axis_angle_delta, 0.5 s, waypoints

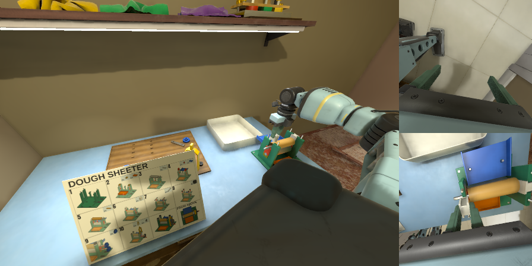R 338 -683 1029, 1 0 -100, -26 -96 0, 19. L 14 323 417, -1 0 -100, 2 100 0, 110. Base. Camera 106 -49 1443, 67 -46 -59, -57 -82 0

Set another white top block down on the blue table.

right position: 0.1 0.0 -1.4; gripper: 1.3
base: 0.0 0.0 0.0
